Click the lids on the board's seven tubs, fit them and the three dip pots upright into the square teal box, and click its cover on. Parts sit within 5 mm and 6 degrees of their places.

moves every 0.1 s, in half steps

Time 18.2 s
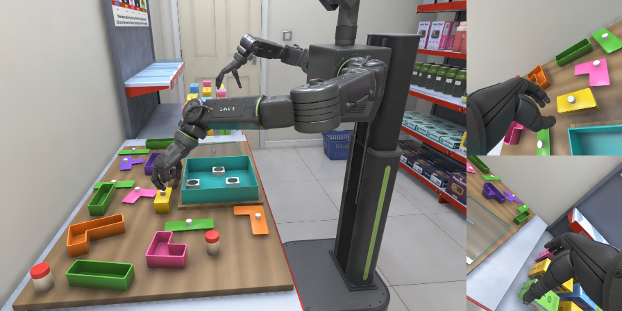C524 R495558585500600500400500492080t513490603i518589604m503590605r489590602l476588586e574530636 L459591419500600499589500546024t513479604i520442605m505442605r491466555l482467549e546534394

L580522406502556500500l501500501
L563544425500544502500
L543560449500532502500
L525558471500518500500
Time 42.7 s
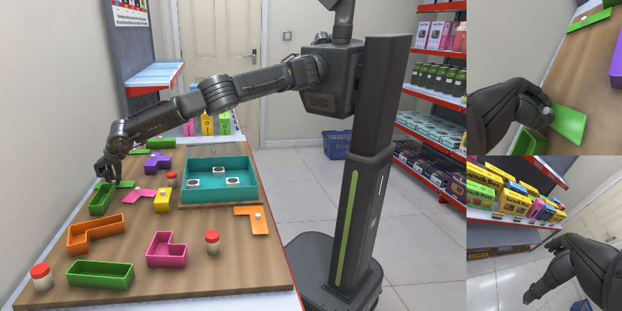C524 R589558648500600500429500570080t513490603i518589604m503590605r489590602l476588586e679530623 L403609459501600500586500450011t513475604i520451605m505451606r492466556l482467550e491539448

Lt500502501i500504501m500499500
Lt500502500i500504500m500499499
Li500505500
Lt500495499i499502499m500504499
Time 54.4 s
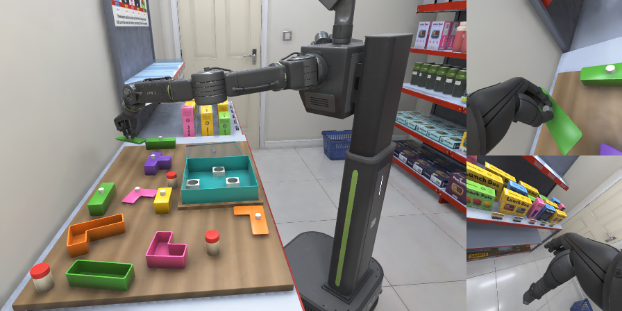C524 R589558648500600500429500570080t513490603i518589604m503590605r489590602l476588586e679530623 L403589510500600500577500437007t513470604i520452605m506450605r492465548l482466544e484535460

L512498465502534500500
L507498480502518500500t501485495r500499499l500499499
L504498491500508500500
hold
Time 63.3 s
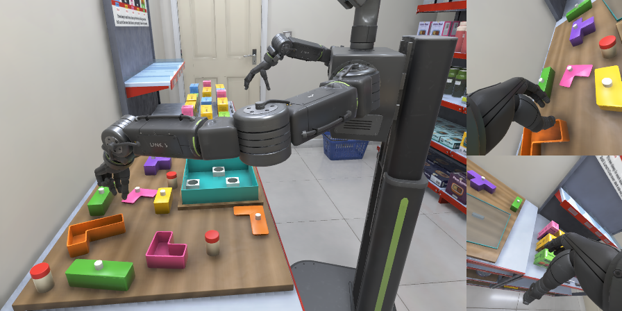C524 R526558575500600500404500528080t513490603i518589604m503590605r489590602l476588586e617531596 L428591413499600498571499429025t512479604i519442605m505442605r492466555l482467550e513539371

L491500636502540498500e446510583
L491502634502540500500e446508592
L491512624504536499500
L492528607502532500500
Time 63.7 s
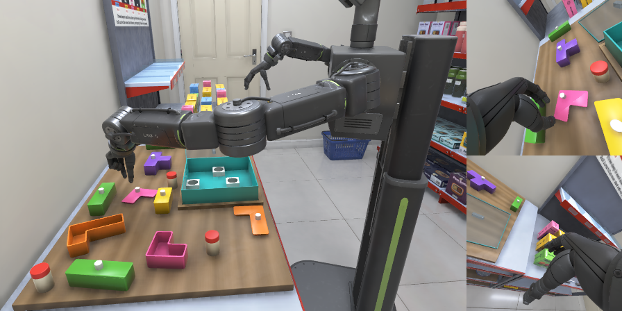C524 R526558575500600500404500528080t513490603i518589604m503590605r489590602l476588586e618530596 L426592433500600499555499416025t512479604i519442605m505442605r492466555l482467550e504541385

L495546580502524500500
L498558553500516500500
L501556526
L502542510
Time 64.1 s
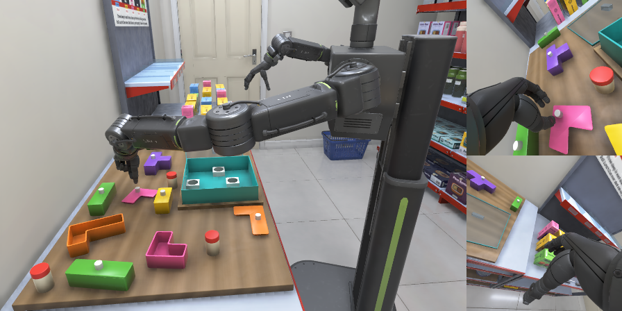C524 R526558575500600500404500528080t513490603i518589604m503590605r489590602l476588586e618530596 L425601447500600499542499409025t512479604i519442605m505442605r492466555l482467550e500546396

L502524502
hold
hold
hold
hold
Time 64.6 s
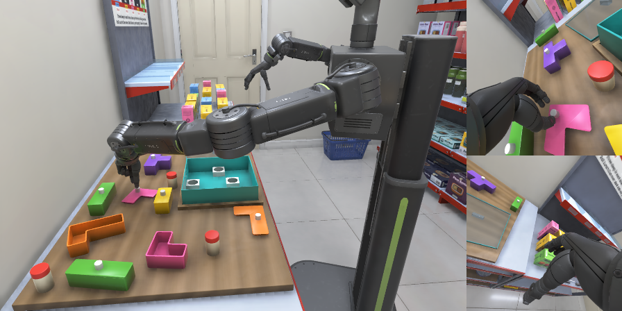C524 R526558575500600500404500528080t513490603i518589604m503590605r489590602l476588586e618530596 L425604447500600499542499409025t512479604i519442605m505442605r492466555l482467550e500547398

hold
hold
L503498495
hold
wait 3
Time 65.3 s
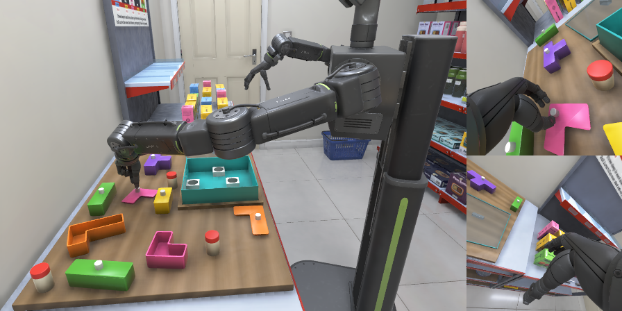C524 R526558575500600500404500528080t513490603i518589604m503590605r489590602l476588586e618530596 L425604447500600499542499409025t512479604i519442605m505442605r492466555l482467550e500547397

L504510497502502500500
L506520497
L506526497
L504526497t501498500i500502500m501503500
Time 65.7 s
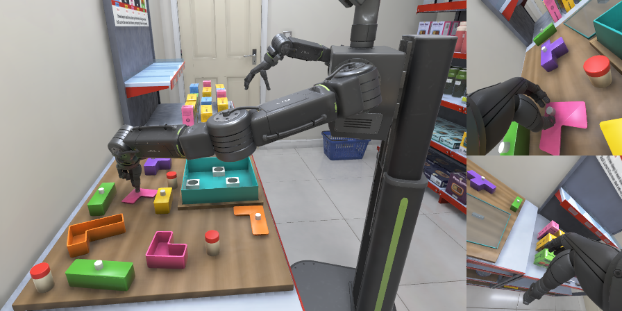C524 R526558575500600500404500528080t513490603i518589604m503590605r489590602l476588586e618530596 L425607447500600500541500409025t512479604i519442605m505442605r492466555l482467550e500549398

L502518498t501496500i500504500m501505500
L502510500m500505500
Lt500496500i500504500m500505500
Lt500497500i500504500m500505500
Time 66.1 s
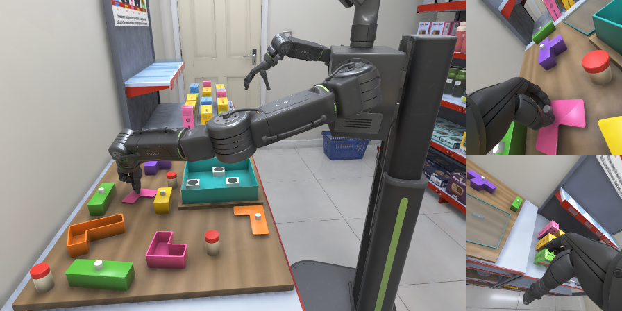C524 R526558575500600500404500528080t513490603i518589604m503590605r489590602l476588586e618530596 L425609447500600500541500409015t513475604i519447605m505448605r492466555l482467550e500550399

Lt500497500i500504500m500505500
Lt500497500i500505500m500506500
Lt500496500i500505500m500504500
Lt500501500i500505500m500500499
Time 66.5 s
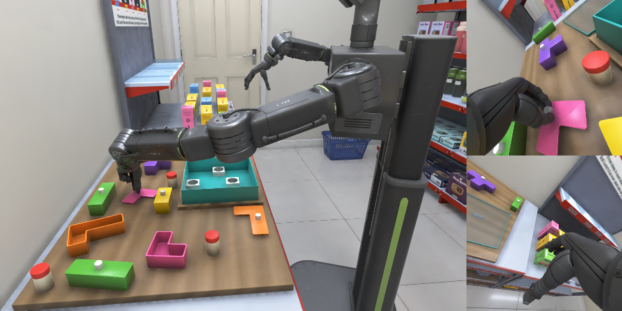C524 R526558575500600500404500528080t513490603i518589604m503590605r489590602l476588586e618530596 L425609447500600500541500409010t513474605i520451606m506451606r492466555l482467550e500550399

Lt500497499i500501499m500503498
Lt501490497i499503498m499506497r500500498l500500499
Lt501487496i499503498m499507498l501500498
Li499504499r500500497
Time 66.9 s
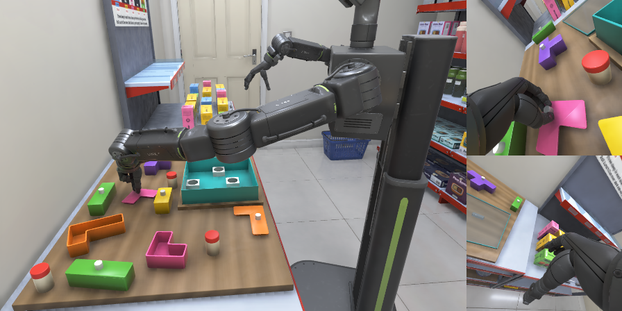C524 R526558575500600500404500528080t513490603i518589604m503590605r489590602l476588586e618530596 L425609447500600500541500409008t513472604i520451605m505453605r492466554l482467549e500550399

L502486500m500505498l501500498
L502472500t500490497i499505498r500500498l500500498
L502444498r500500498l500500498
L503420495e498456478
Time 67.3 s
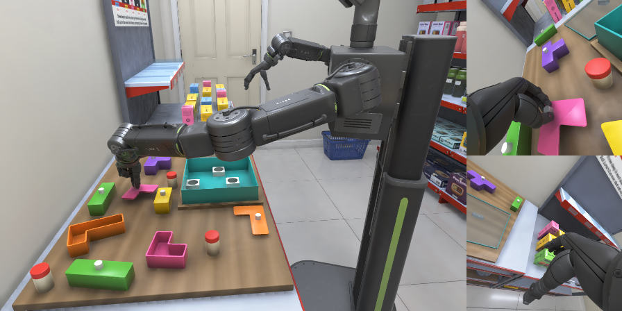C524 R526558575500600500404500528080t513490603i518589604m503590605r489590602l476588586e618530596 L425603447500600500542500409008t513472604i519451605m505452606r492466551l483467546e500548397

L509408484500492500500m500506497r500500498l500500498
L517414470500480500500
L527436446500464500500t501487496i499506498r500500498l500499498
L536462422500448500500t501486495i499507498m499507497r500499498
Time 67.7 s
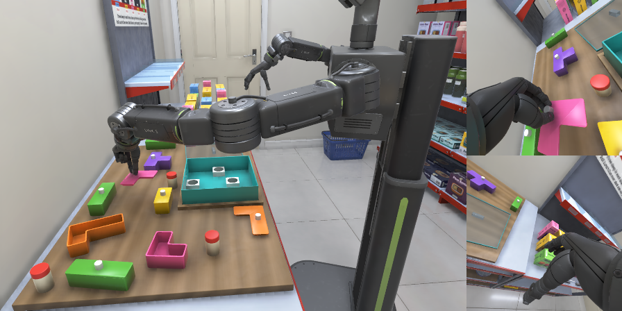C524 R526558575500600500404500528080t513490603i518589604m503590605r489590602l476588586e618531596 L428590441500600499553500415008t513472604i519451605m506453605r492466549l482467544e503540387

L546482400502434500500t501485495
L552492388502426500500l500499499
L556498384502422500500r499499499
L556498384502420500500
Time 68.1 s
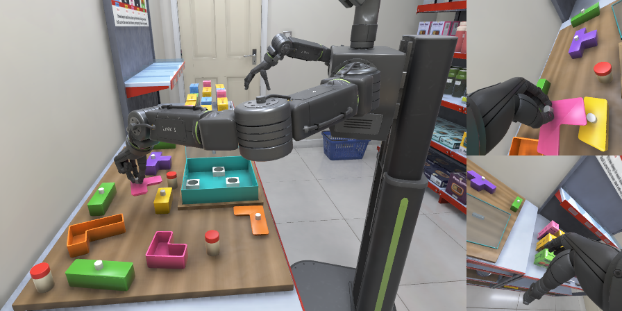C524 R526558575500600500404500528080t513490603i518589604m503590605r489590602l476588586e618531596 L436589422499600500584500445007t513471604i520451605m505453606r492465548l482466543e514536369

L556500384502418500500
L556498384502418500500
L555498382500418500500
L555498382500418500500
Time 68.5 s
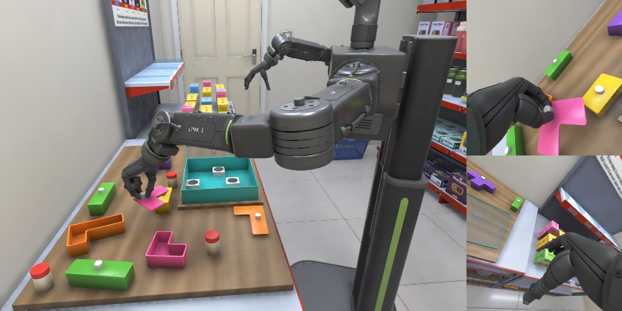C524 R526558575500600500404500528080t513490603i518589604m503590605r489590602l476588586e617530596 L445589403499600500599501490007t513471604i520451605m505453606r491465548l482466543e528534356

L555500382500418498500
L553500382500420498500
L552504386500424498500
L548512397498430498500
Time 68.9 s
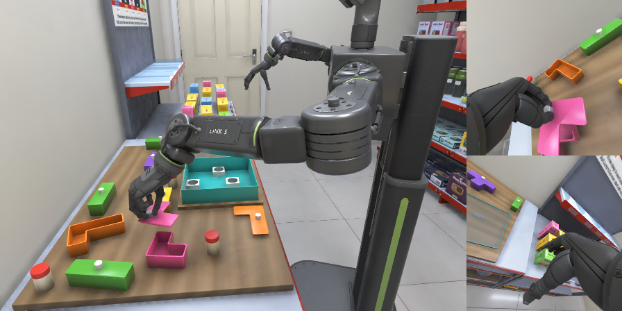C524 R526558575500600500404500528080t513490603i518589604m503590605r489590602l476588586e617530596 L454589384499600501594501534007t513471604i520451605m505453606r491465548l482466543e539533350

L537530418498442498500
L528544442498458498500
L516546464500476498500t500486495i499508497r500499499l500499500
L507538484
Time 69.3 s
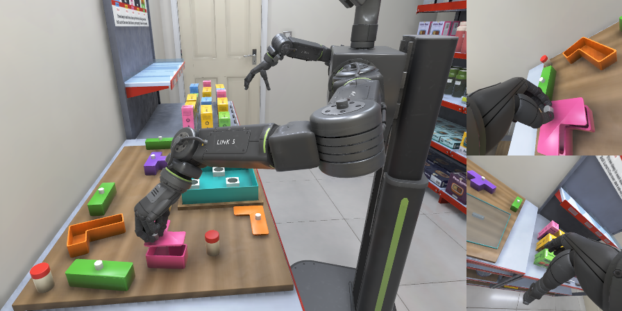C524 R526558575500600500404500528080t513490603i518589604m503590605r489590602l476588586e617530596 L458596374499600500584500555007t513471604i520452605m505453606r491464547l482465543e542533349

L505524495500496500500
hold
hold
hold
hold
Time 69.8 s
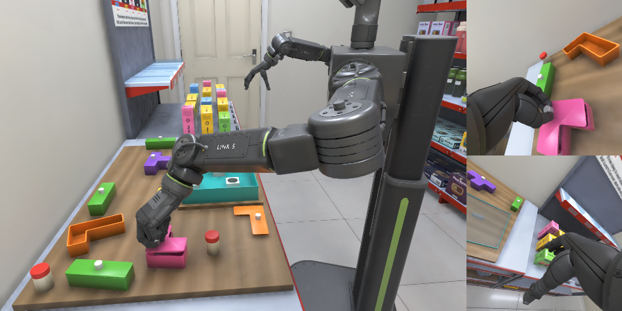C524 R526558575500600500404500528080t513490603i518589604m503590605r489590602l476588586e617530596 L459598374499600500583501556007t513471604i520452605m505452606r491464547l482465543e542534349

hold
L500498500
hold
L500498502
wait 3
L502502502489502504500
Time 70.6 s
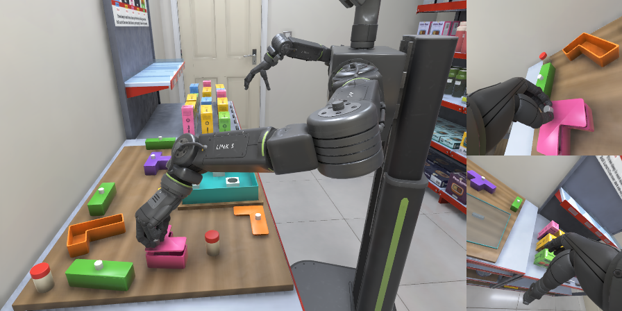C524 R526558575500600500404500528080t513490603i518589604m503590605r489590602l476588586e617530596 L458598374499600500583501556007t513471604i520452605m505452606r491464547l482465543e541534349

L503504504479504508500
L503506504479504508500
L503506504
L502508502
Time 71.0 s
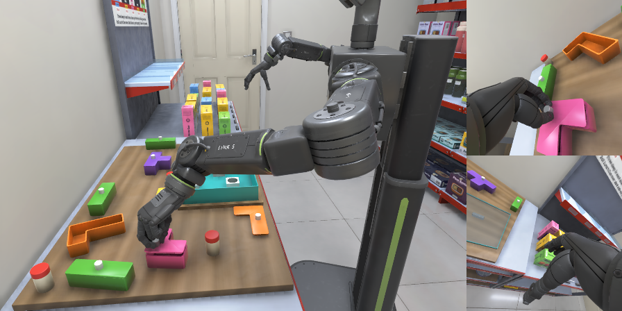C524 R526558575500600500404500528080t513490603i518589604m503590605r489590602l476588586e617530596 L458599374496599490584509554007t513471604i520452605m505452606r491464547l482465543e540535349

L502510502
L502512500
L502512500
L502514500
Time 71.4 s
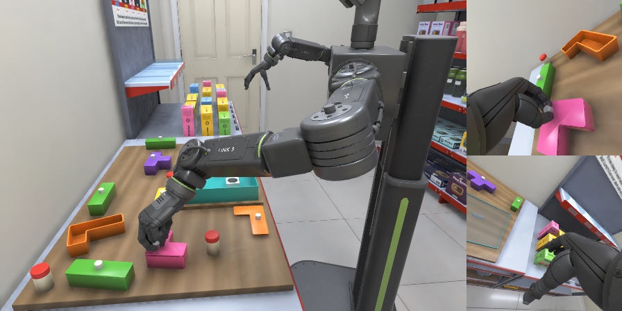C524 R526558575500600500404500528080t513490603i518589604m503590605r489590602l476588586e617530596 L459601374495599489584510554007t513471604i521452605m505452606r491464547l482465543e540535350

L502516500i497508497m500508496
L502518500
L502522498t501488496m500510495
hold
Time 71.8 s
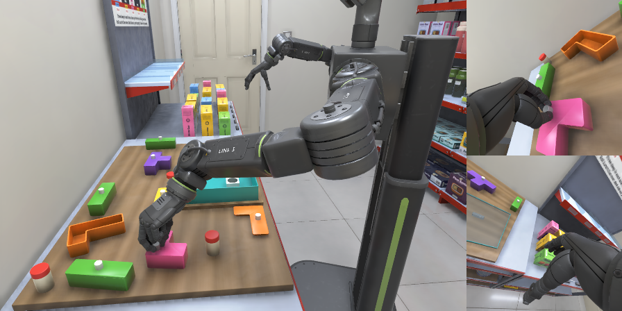C524 R526558575500600500404500528080t513490603i518589604m503590605r489590602l476588586e617530596 L459602375495599490584510554007t512470603i519451605m505451606r491464547l482465543e539535350

Lt502487496i499508497m500510495
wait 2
L500510498t501494498i499504499m500505498
L500500498t499500500i499500500m500501500
Lt500501500i500499500m500499500
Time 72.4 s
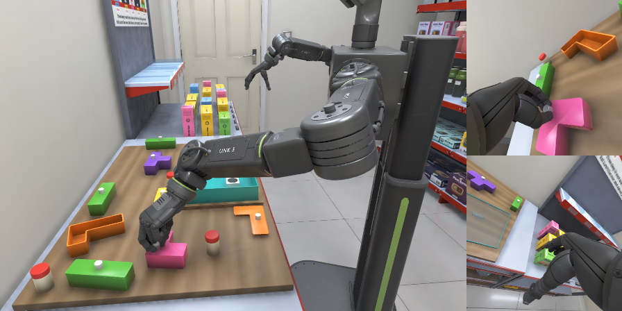C524 R526558575500600500404500528080t513490603i518589604m503590605r489590602l476588586e617530596 L459602375495599490584509554008t512470603i519450606m505450606r491464547l482465543e539535350

L502498498t500502500i500498500m500498500
Lt500502500i500498500m500497500
Lt500503500i500497500m500497500
L502486498t500507501i500495500m500493500r500502502l500502502
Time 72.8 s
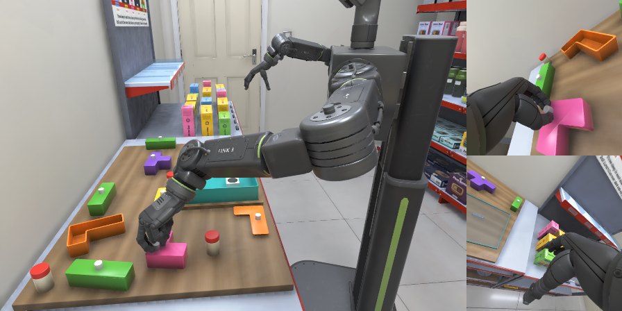C524 R526558575500600500404500528080t513490603i518589604m503590605r489590602l476588586e617530596 L459602374496599490584509554013t512473603i519448606m505447606r491464547l482465543e539535350

L502472500i500497500m500497499r500502503
L504462501500502502500t500506501i500496500m500496499r500501505l501502503
L509460504500508502500t501502500r500501504l501501504
L520458510500520500500
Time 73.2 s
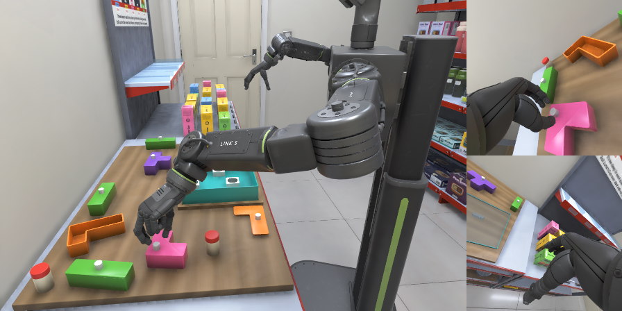C524 R526558575500600500404500528080t513490603i518589604m503590605r489590602l476588586e617530596 L459596375495599490585510551024t512479604i519443606m505442606r492466552l482467547e541534349

L532458516500534498500r500500502l500500503
L546468526502552498500r500500502
Re498498500 L557482534504566497500e577488475
L566494538504576497500r500500502l500500501
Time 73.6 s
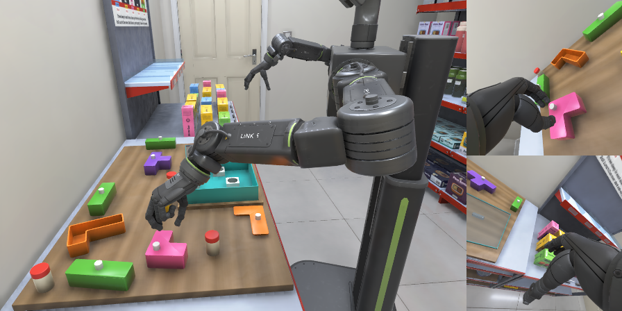C524 R526558575500600500404500528080t513490603i518589604m503590605r489590602l476588586e617530596 L467591379493599492597508524024t513479604i519442606m505442606r492466554l482467549e551531345

L571498542504580497500
L571500544504582497500
L571500544503582495500
L571500544503582495500
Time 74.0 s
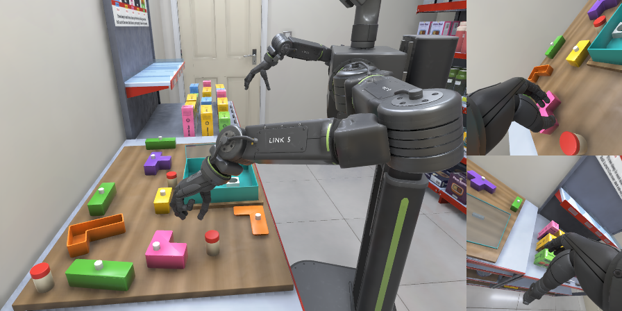C524 R526558575500600500404500528080t513490603i518589604m503590605r489590602l476588586e617530596 L478591387493600496597506477024t513479604i519442606m505442606r492466555l482467550e563529343

L569498542503582495500
L569498542503582495500e536484497
L569498542503582495500
L569498542503582495500
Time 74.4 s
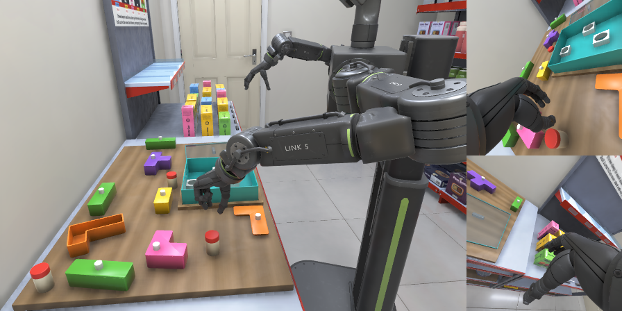C524 R526558575500600500404500528080t513490603i518589604m503590605r489590602l476588586e617530596 L490591394495600499576504435024t513479604i519442606m505442606r492466555l482467550e570526343

L569498544501582496500
L569498544501582496500
L569500544501582496500
L569500544499582496500
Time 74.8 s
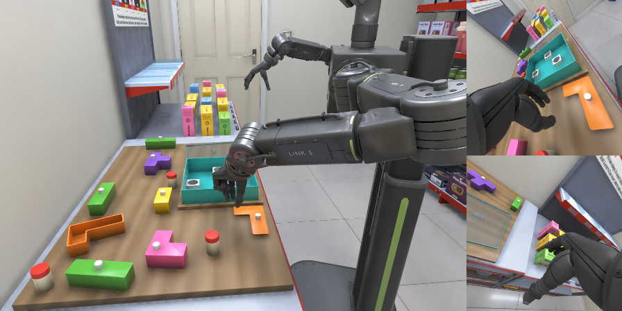C524 R526558575500600500404500528080t513490603i518589604m503590605r489590602l476588586e617530596 L501591401497600501538502408024t513479604i519442606m505442606r492466555l482467550e571526343

L569502544499582496500
L567512542499578496500
L562526539499572496500
L550546529497558496500
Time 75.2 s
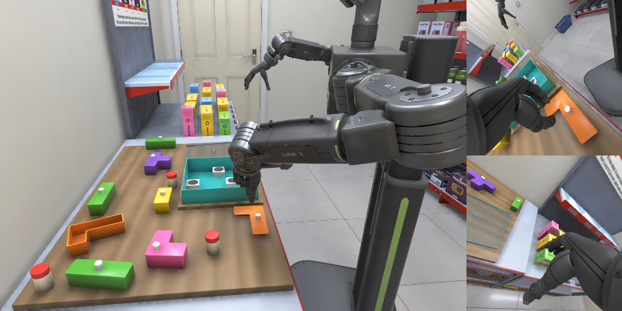C524 R526558575500600500404500528080t513490603i518589604m503590605r489590602l476588586e617530596 L512594408499600501496501400024t513479604i519442606m505442606r492466555l482467550e566528343

L536558520497540496500
L520554510500522498500
L511542504500510498500
L504524501500504500500
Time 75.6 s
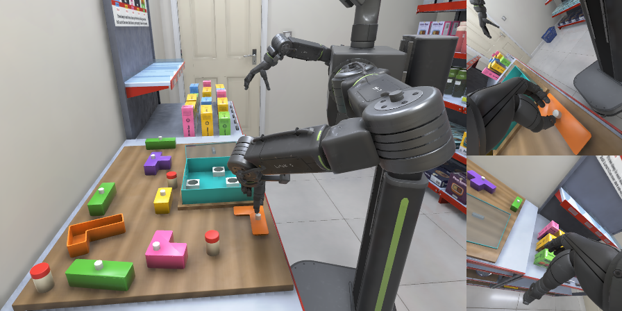C524 R526558575500600500404500528080t513490603i518589604m503590605r489590602l476588586e617530596 L515602410500600500482500402024t513479604i519442606m505442606r492466555l482467550e560529343

hold
hold
L502500500
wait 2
L504510497
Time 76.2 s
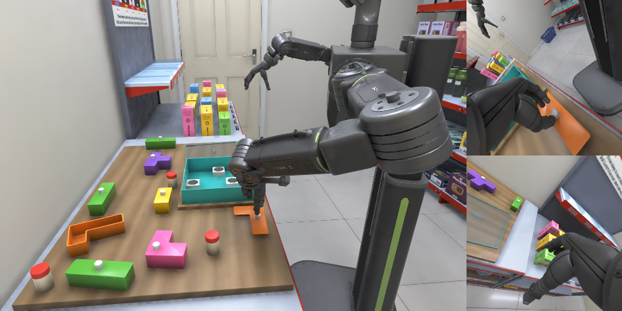C524 R526558575500600500404500528080t513490603i518589604m503590605r489590602l476588586e617530596 L515603410500600500482500402024t513479604i519442606m505442606r492466555l482467550e559529344

L503522495
L504530497
L502530498t500499501i501504500m500503500
L502522500t500497501i501506500m500506500
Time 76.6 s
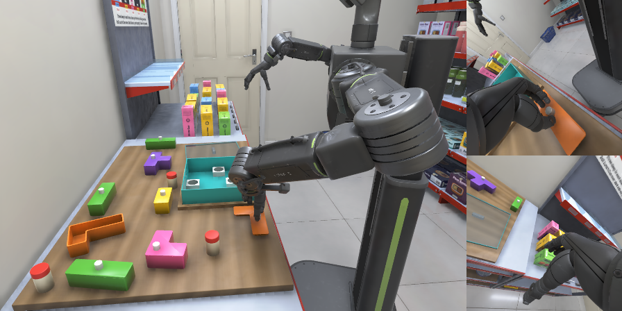C524 R526558575500600500404500528080t513490603i518589604m503590605r489590602l476588586e617530596 L515608410500600500482500402022t513479604i520444606m505443606r492466555l482467550e557530344

Lt500496501i500506500
Lt500495500i500506500m500506500
Lt500494500i500506500m500506500
L502500500500498500500t500493500i500506500m500506500
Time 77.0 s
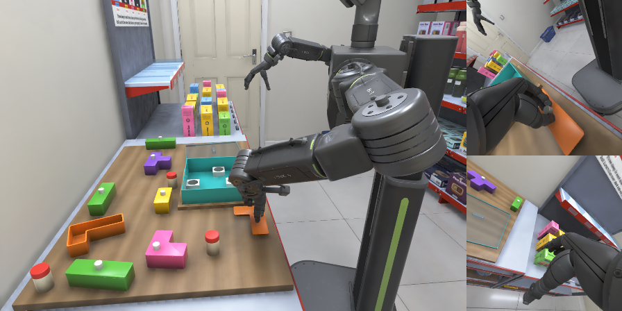C524 R526558575500600500404500528080t513490603i518589604m503590605r489590602l476588586e617530596 L515609410500600500482500402012t513475605i520451606m505450606r492466555l482467550e557530344

Lt500493499i500507499
Lt500497499i499503499m500502499
Lt500491497i499505498m500504497r500500499
Lt501485495i498506497m500507496r500500497l501500498
L502498500t502481494i498509497m500509496
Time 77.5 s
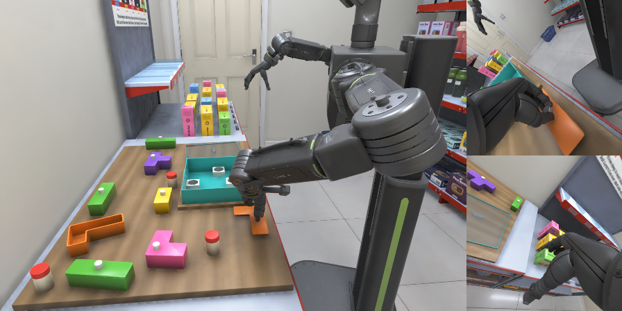C524 R526558575500600500404500528080t513490603i518589604m503590605r489590602l476588586e617530596 L515609410500600500482500402007t513472605i520453606m505452605r492466554l482467549e557530344

L502486500t502483494
L502470500i498509497r500500498l501500498
L502442500r500500498e529498493
L500418500r500500498l500500498
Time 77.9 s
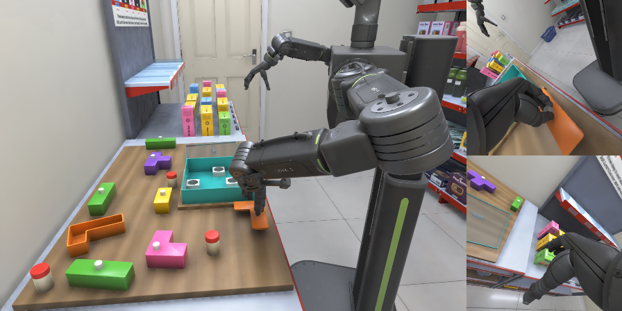C524 R526558575500600500404500528080t513490603i518589604m503590605r489590602l476588586e617530596 L515603410500600500482500402007t513472605i521453606m506451606r492466551l483467547e559529344

L486410499500492500500
L467416496500480500500r500500498l500500498
L433440492500462500500
L404464487500446500500
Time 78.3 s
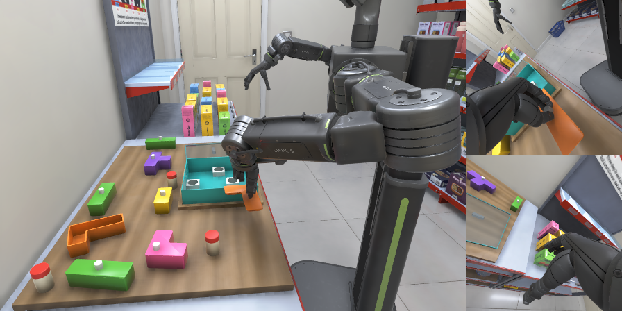C524 R526558575500600500404500528080t513490603i518589604m503590605r489590602l476588586e617530596 L508590409500600500496500400007t513472605i521453606m506451606r492466549l482467545e563529343

L381484486500434500500r500499498l500499499
L369494484500426500500
L363498485500422502500
L361498483500420502500
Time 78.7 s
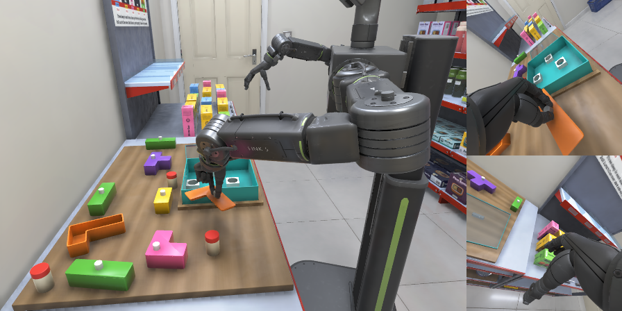C524 R526558575500600500404500528080t513490603i518589604m503590605r489590602l476588586e617530596 L486589406501600500537499407007t513472605i521453606m506451606r492465548l482466544e555530344

L361498483500420502500r500499499l500499499
L361498483501420504500
L361498483499420504500
L361498485499420504500
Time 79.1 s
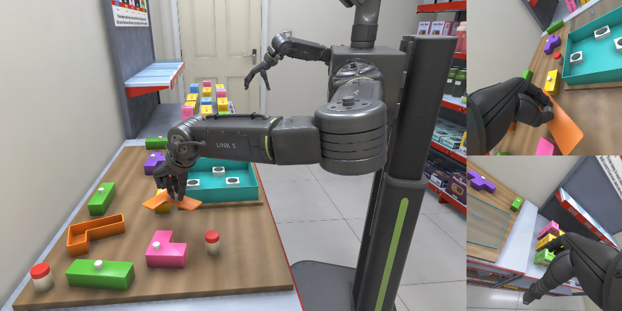C524 R526558575500600500404500528080t513490603i518589604m503590605r489590602l476588586e617530596 L463589403501600500575499433007t513472605i521453606m506452606r492465547l482465543e543532348

L359498486499418504500
L359498484499418504500e410512551
L359498484498418502500
L361496483499420504500
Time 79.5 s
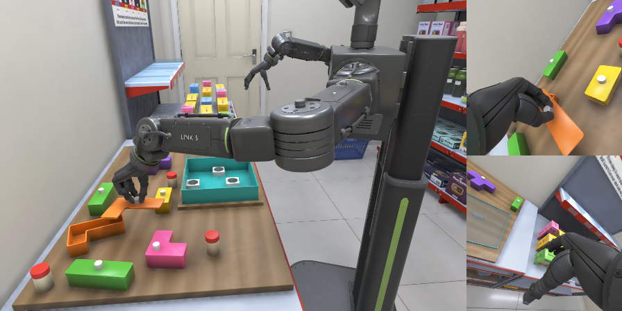C524 R526558575500600500404500528080t513490603i518589604m503590605r489590602l476588586e617530596 L439589400502600501597498474007t513471605i521453606m506452606r492465547l482465543e528535356

L367502484499424504500
L377510486497430505500
L402528490496444503500t503483494m498509495r499499500
L431544493496458503500
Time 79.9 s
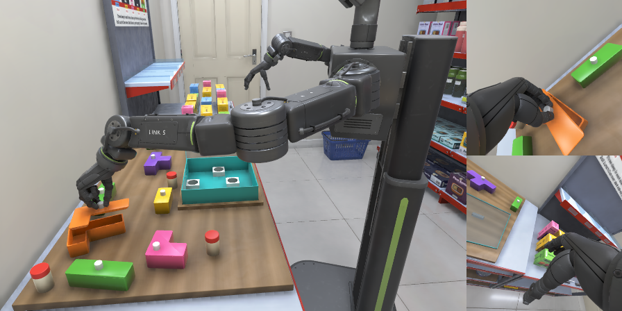C524 R526558575500600500404500528080t513490603i518589604m503590605r489590602l476588586e618530596 L419592398501600501599499511006t513471605i521453606m505452605r492464547l482465543e513538370

L462548495
L483540497498488502500
hold
L500510500i497509496m501507497
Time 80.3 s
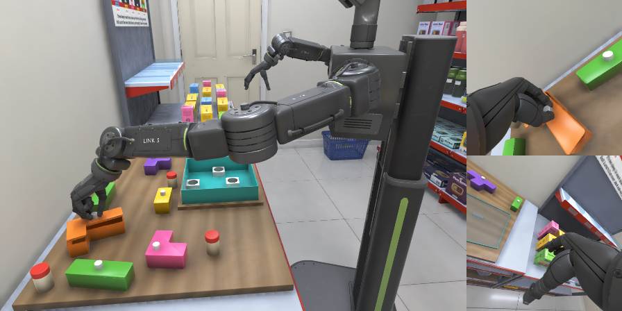C524 R526558575500600500404500528080t513490603i518589604m503590605r489590602l476588586e618530596 L416598398501600500598499519006t514471605i521453606m504453605r491464547l482465543e509541376

Lt501488496i498507497m501505498
hold
L502500500
Lt501488496
hold
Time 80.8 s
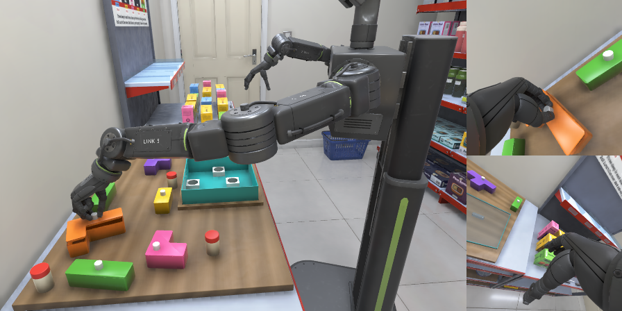C524 R526558575500600500404500528080t513490603i518589604m503590605r489590602l476588586e618530596 L416598398501600500598499519007t514472605i521453606m505452605r491464547l482465543e509541377

hold
L504502499499502504500
L504506499499506506500
L504508499
L502508500
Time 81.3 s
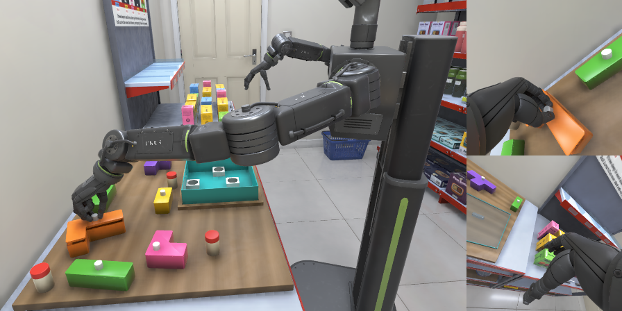C524 R526558575500600500404500528080t513490603i518589604m503590605r489590602l476588586e618530596 L416599398498600499599502517007t514472605i521453606m505452605r491464547l482465543e510542376

L502508500
L502508502
L502510502
L502512500
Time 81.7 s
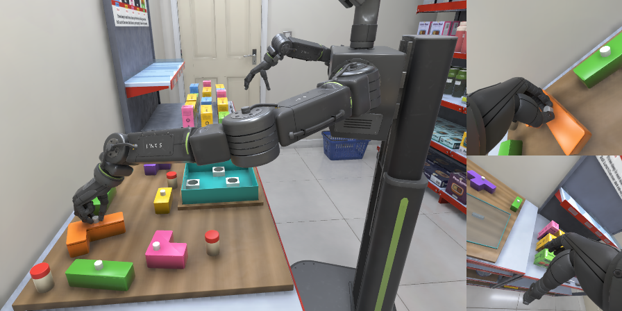C524 R526558575500600500404500528080t513490603i518589604m503590605r489590602l476588586e618530596 L416601398498600499599502517007t514472605i521453606m505452605r491464547l482465543e509542376

L502514500
L502516500t500487496
L502520500t501486495i497508497m500507497
L502524498t501485495i497509497m500508497e493502507
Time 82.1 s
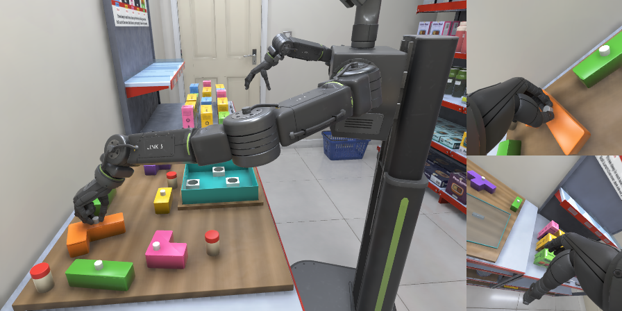C524 R527558575500600500404500528080t513490603i518589604m503590605r489590602l476588586e617530596 L416602398497600500599503517007t513471605i521453606m505452605r491464547l482465543e509543376

Lt501484494i497510496m499509496
L502522498i498509496
Lt501484494
hold
hold
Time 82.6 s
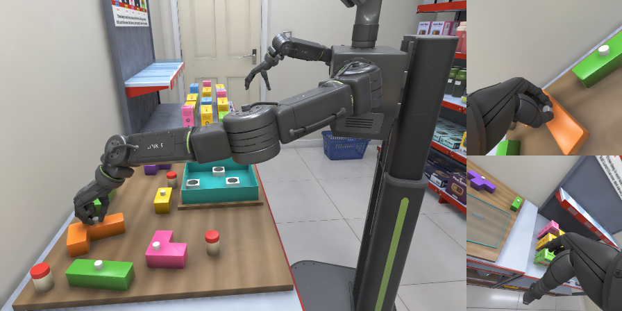C524 R527558575500600500404500528080t513490603i518589604m503590605r489590602l476588586e617530596 L416602398497600500599503517006t513471604i520453605m504451605r491464547l482465543e509542377

L501510496
L501500496
L501488496
L502472498
